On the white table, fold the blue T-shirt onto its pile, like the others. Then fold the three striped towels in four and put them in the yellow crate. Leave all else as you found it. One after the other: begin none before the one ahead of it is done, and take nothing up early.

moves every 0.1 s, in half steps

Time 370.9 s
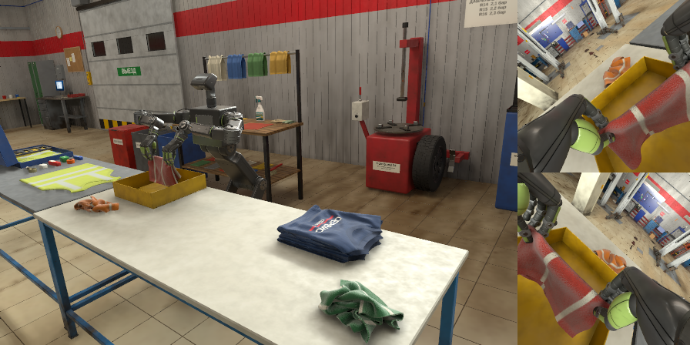C516 R334630802502600493453495412005t516530624i521551626m502548626r487547622l472549609e299580890 L367628768491599503576505565005t519468625i521448626m508449626r488453622l472451609e461591751

hold
hold
hold
R510510513500502500500 L514510512500498500500
R519522524 L525522520
R523528529501504498500 L528528523498498499500
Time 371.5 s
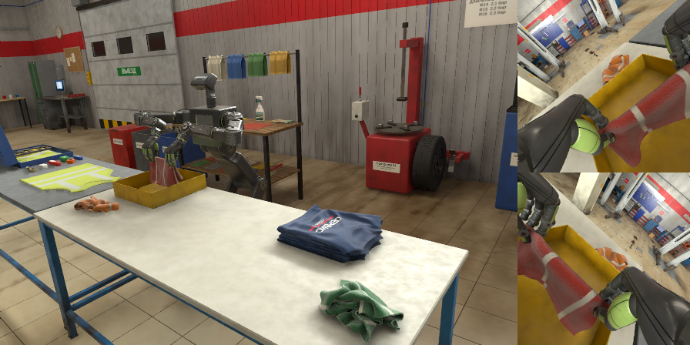C516 R336633805502600493452495412005t516530624i521551626m502548626r487547622l472549609e299581891 L370632771491600503575505566005t519468625i521448626m508449626r488453622l472451609e462593751

R521530528 L528528523500496497500
R521530528 L526528525500496497500
R518530525503502500500 L526528522e507508504
R507528514 L515528510501498498500
R499530502503502500500 L501528496503498497500
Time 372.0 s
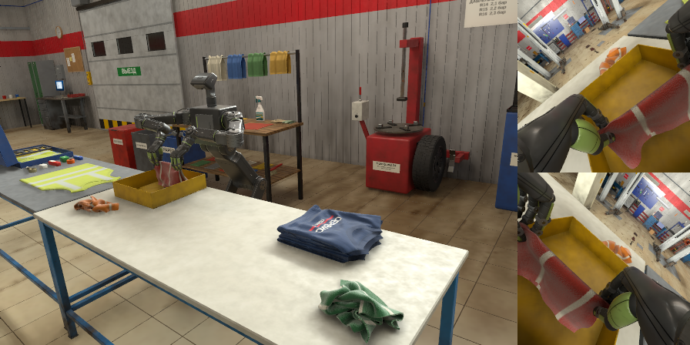C516 R340641810503600495450497413005t516530624i521551626m502548626r487547622l472549609e299586891 L375640776492600503573503568005t519468625i522448626m508449626r488453622l472451609e464596751

R492530494504502498500 L495532491
R491528492 L493530489503500497500
R491528492501500498500 L495528491
R491528492503500500500 L493526489500500497500
R486526486504500498500 L488526483501500496500
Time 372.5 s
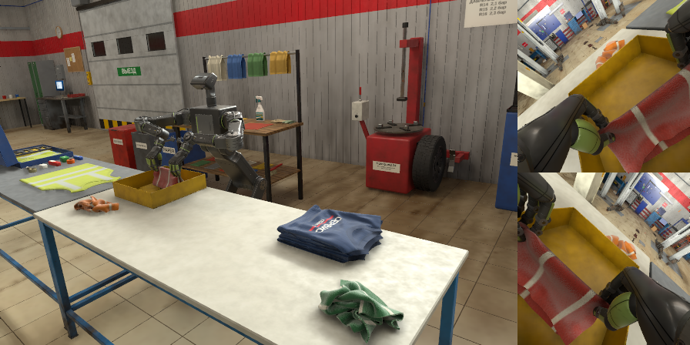C516 R338650807504600498449500414005t516530624i521551626m502548626r487547622l472549609e299590890 L373648773495600505573500568005t518468625i522448626m508449626r488453622l472451609e463600752

R478522479505500497500 L482524475504500495500
R475520474505500497500 L480522471504500495500
R475520474504500498500 L480520471503500497500
R476520475504500498500e503502484 L479522472503500497500
R476520475505500497500e502500486 L479522472504500495500
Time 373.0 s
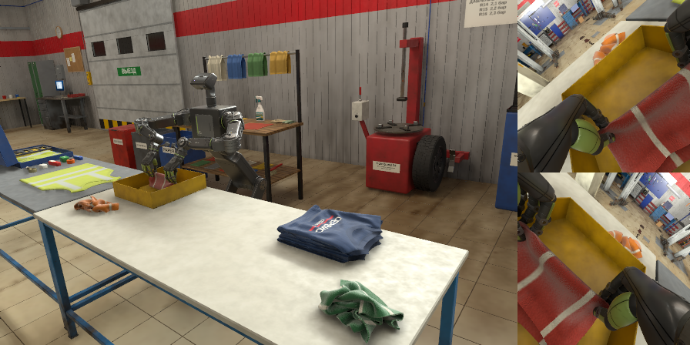C516 R332656800507600502450506414005t516530624i521551626m502548626r487547622l472549609e300592886 L367655766499600509573495568005t518469625i522448626m508449626r488453622l472451609e459602752

R474520475505500497500e504504483 L479522472504500495500
R476520475504500498500e504506483 L480520471504500495500
R476518475504500498500e505508481 L482518472
R477516478504500498500e505504481 L480514473503498497500
R477512478504500498500 L480514473503498497500
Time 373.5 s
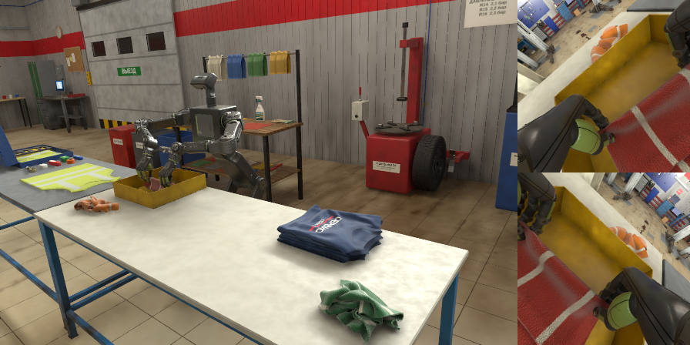C516 R326662793510599507450511414005t516529624i521551626m502548626r487547622l472549609e301593881 L361660759503599513573489568005t518469625i522449626m508449626r488453622l472451609e454604753

R477512478504500498500 L480514473503500497500
R478512476503500497500 L483514473503500497500
R478512476503500497500 L482512472503500497500e475496502
R477512478504500498500 L482512472503500497500
R477512478t503539483 L482512472501500496500
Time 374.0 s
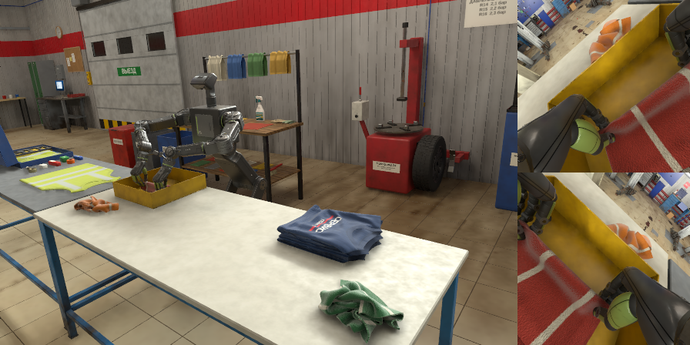C516 R321666786512599510450515414005t516529624i521550626m502548626r487547622l472549609e303595875 L356664752506599516573485567005t518469625i521449626m508449626r488453622l472451609e448604754

R477512478503500500500 L482514475
R477512478 L482512475
R477512478 L483512473
R478510479 L485512474
R486506488 L493508484
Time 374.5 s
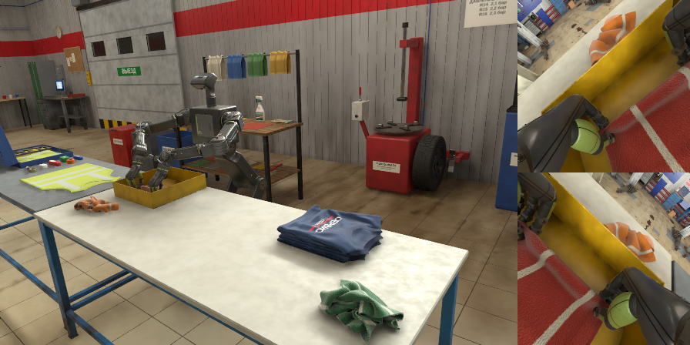C516 R316669780513599511451516415005t516530625i521551626m502548626r487547622l472549609e305597870 L350668746507599516573484567005t518469625i521449626m508449626r488453622l472451609e442606755

hold
L503498497
hold
R497500503499500502500t503538484 Lt501460481i497521490
Rt502527490i499489495m502498497r499508501l498507501 L501500496t500472489i498512495m496504497r499492501l498493501
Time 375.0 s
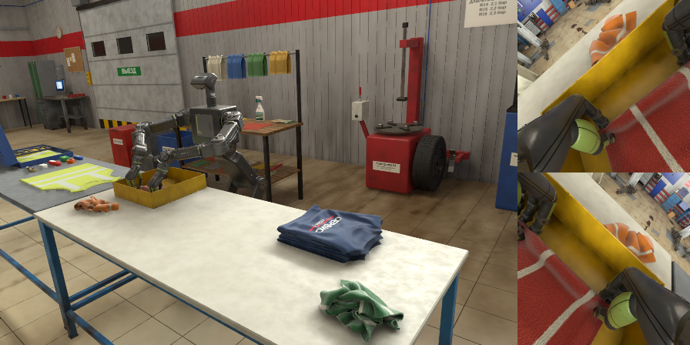C516 R315670780512599511451515414005t516530625i521551626m502548626r487548622l472550610e305597870 L350668746507599516573484567005t518469625i522448626m508449626r488452622l472451609e442606756

Rt499504498i500512501m501516500r499521502l498521502 Lt497497498i500489501m496487500r499479502l497481502
Rt498485500i500522500m500529500r499527500l500528500 Lt497516500i500478501m497474500r499469501l499474501
Rt498480501i499524499m501523500r501519499 Lt497521499i500475498m499478499r501479499l502476499
Rt499480500i499520498m502515499r502508498 Lt498520499i500480497m499484499r501492498
Ri500508499r501507499l501506499 Lt499513498i500491498m500494499r501496499l502493498
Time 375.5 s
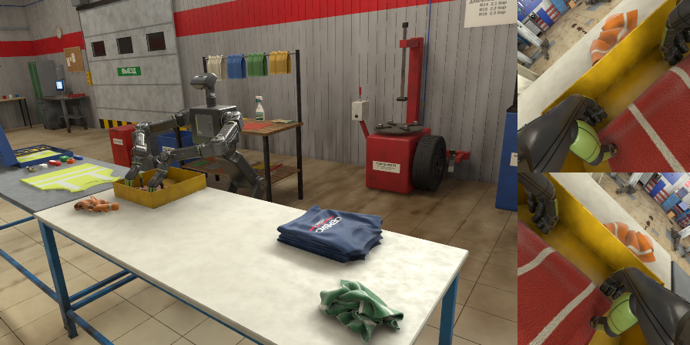C516 R315670780512599511450516415051t515513624i521580625m504578625r488575622l471579610e305598870 L350668745507599516573484567051t515487624i521420625m504421625r487424622l472420610e442606756

Rt500499500 Lt499508499i500498500m500498500
Rt500502500m500501500 Li500501501
Rt500503500i500499500 Lt500499501
Lt501495501
Lt501494501
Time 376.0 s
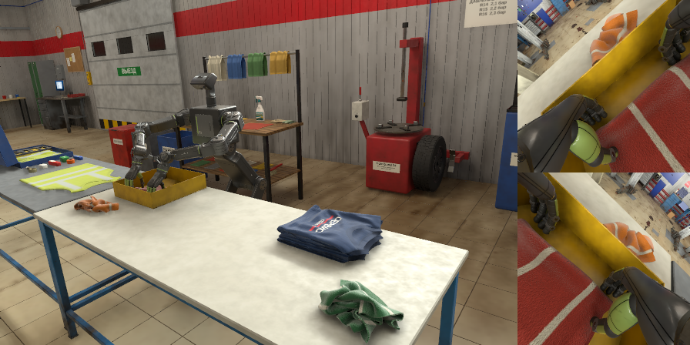C516 R315670780512599511450515415051t515513624i521579625m504579625r487580621l472582609e305598870 L350668746507599515573484567054t515490624i521420625m504421625r488420622l473418609e442606756

Lt500495500
Lt500496500
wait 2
R503498500 L502498504t500498500
hold
R503498503 L502500501
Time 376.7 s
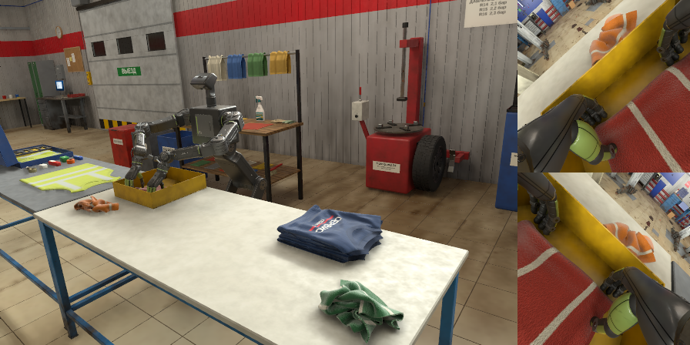C516 R315670780512599511451515414051t515514624i521579625m504579625r487580621l472582609e305598870 L350668746507599515573485567049t515485624i521420625m504421625r488420622l473418609e442606756

L502500501
hold
R502500501
L503498503t500500501
R503498503
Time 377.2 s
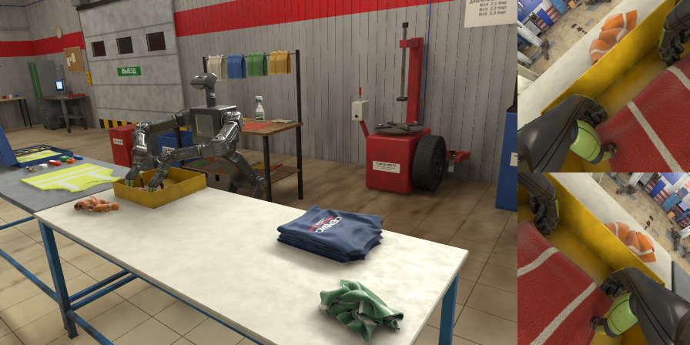C516 R315670780512599511450515415051t515514624i521579625m504579625r487580621l472582609e305598870 L351669746507599515573485567049t515485625i521420625m504421625r488420622l473418609e442606756

hold
L502498504t500501500
hold
R503498503
L503498503t500501499
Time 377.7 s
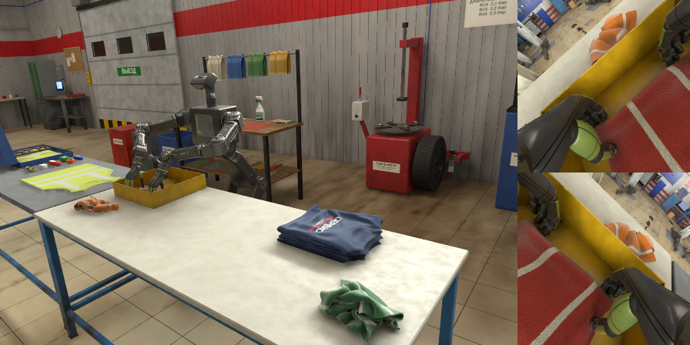C516 R316670780512599511451515414050t515514624i521579625m504579625r487580621l472582609e305598870 L351669746507599515573485567050t515485625i521420625m504421625r488420622l473418609e442606756

R502498504
R502496504
R503490503 L502492504
R505484504 L503484505
R505482504497500500500 L505480504499500502500
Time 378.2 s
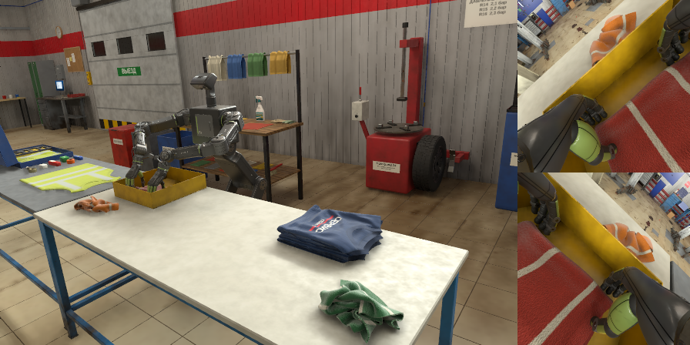C516 R316668781512599511450515414050t515514624i521579625m504579625r487580621l472582609e305597871 L351667747507599515573485567050t515486624i521420625m504421625r488420622l473418609e443606755

R505482504e497486500 L505482504
R502482504e498488499 L505482504499500502500
R503478505499500502500e497490503 L505478504
R505456507495500503500e494482511 L505456504496500505500
R505436509493500505500e492474516 L508436506495500506500
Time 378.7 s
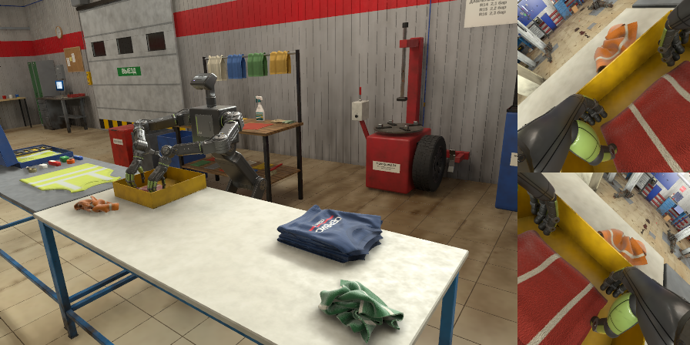C516 R316660782510599507450511414050t515514624i521579625m504579625r487580621l472582609e303593873 L352659748504599513573488567050t515486624i521420625m504421625r488420622l473418609e445603754

R507424511493500505500e491466521 L509424508495500506500
R505424512493500505500e492468519 L509424508495500506500
R507424511492500504500e492470519 L511426506494500508500
R505424509492500504500e495468519 L509424505494500508500
R507426511493500505500e496466517 L508426506495500506500
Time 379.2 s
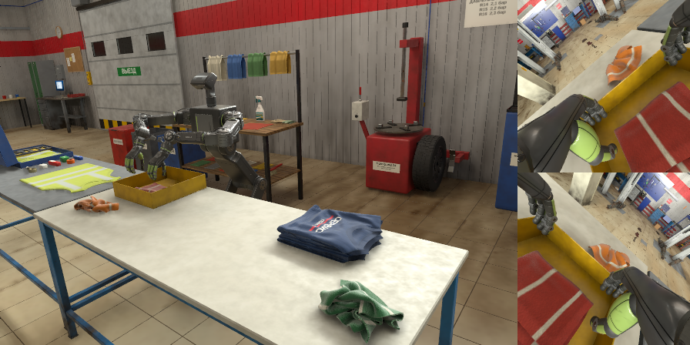C516 R317640784506600500450503414050t515514624i521579625m504579625r487580621l472582609e301584879 L354638749497600507573497568050t515486624i521420625m504421625r488420622l473418609e450594752

R505430509493500505500 L509430505493500505500
R505456507 L506456505
L503482503
hold
R502500501
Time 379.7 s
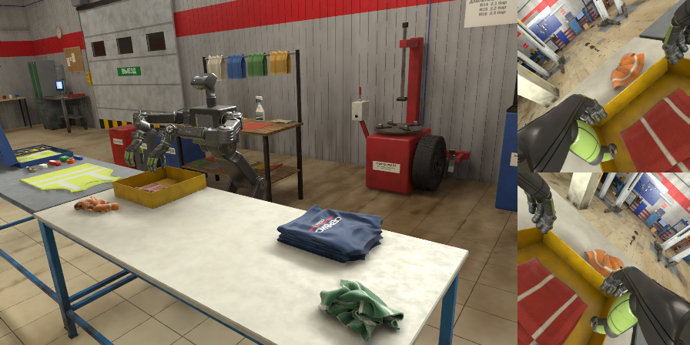C516 R318632785504600498450500414050t515514624i521579625m504579625r487580621l472582609e301580881 L355631749495600505573500568050t515486624i521420625m504421625r488420622l473418609e451591751

hold
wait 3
R502498501
hold
hold
R477484484493494505500t500503500i500498500m500499500r500497500l500497500 L480484483495506506500t500497500i500502500r500502500l500503500e489490501
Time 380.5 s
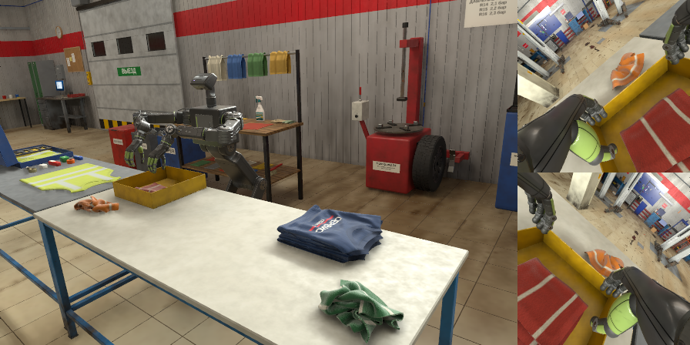C516 R318632785504600498450500414050t515514624i521579625m504579625r487580621l472582609e301580881 L355631749495600505573500568050t515486624i521420625m504421625r488420622l473418609e452591751

R453470466486488507500t501513499i500494500m500497500 L458470465491512511500t501488499i500506500m500503500
R440464460485488508500t500505500i500497500m500499500r500498500 L448466459487514513500t500495500i500503500m500501500
R440466460485488508500t501513498i500492499m500495499 L448468459487514513500t501487498i500508499m500505499
R442466460485486508500t500495501i500502500m500499500 L451466459487514513500t500505501i500499500m500501500
R443464463485488511500 L452464460487514513500
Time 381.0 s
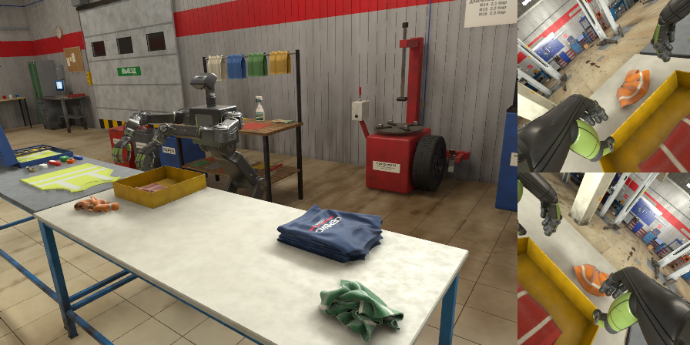C516 R302624774498599485461486409034t516525623i521573625m504575625r488577621l472579609e301580880 L341623738485599496581514557034t516475623i521427625m504425625r488422622l473421609e445589752

R443464463485488511500 L452466460487514513500
R444464461485486508500i500501500m500501500e506498477 L452466458487514513500
R442466460485486508500e508500475 L452466458487514513500e462490508
R445468462485488508500e509508474 L455468463488512511500
R468480479489494507500e505508481 L472478477492506509500
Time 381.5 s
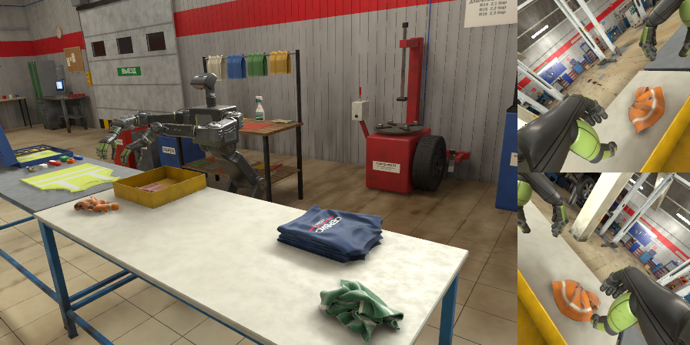C516 R286615762493596472474471408044t515517625i521577625m504577625r488577621l472579609e302581875 L327614726474596487585529544044t515483625i521424625m504424625r488422622l473421609e436586755

R491492495e502504491
Re501502496 L504498501499500502500
hold
hold
hold
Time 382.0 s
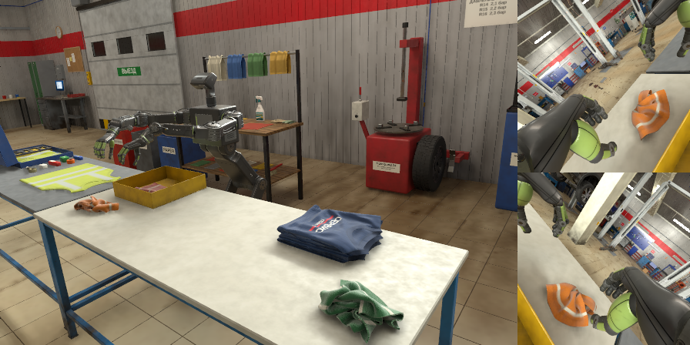C516 R285614761492595470475469409044t515517625i521577625m504577625r488577621l472579609e302581875 L326613725472595486585531543044t515483625i521424625m504424625r488422622l473421609e435586755

hold
R503498500
R503498500
hold
hold
